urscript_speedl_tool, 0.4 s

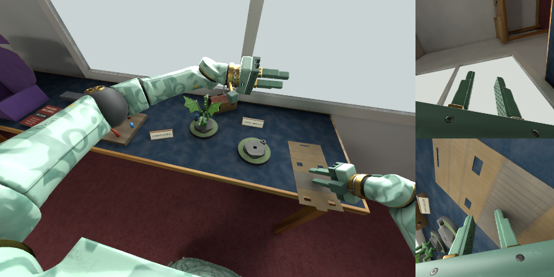R 397 521 259, -30 75 60, 36 67 -65, 32. L 210 229 411, 99 1 -16, 6 91 42, 32. Base. Camera 549, 0 76 64, 100 0 0

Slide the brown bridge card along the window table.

speedl(in_tool([-0.030, 0.037, -0.068, 0.17, 0.03, 0.05]), a=5) # right
rq_move(177) # right
speedl(in_tool([0.000, 0.000, 0.000, 0.00, 0.00, 0.00]), a=5) # left
rq_move(181) # left
set_base([0.000, 0.000, 0.000])
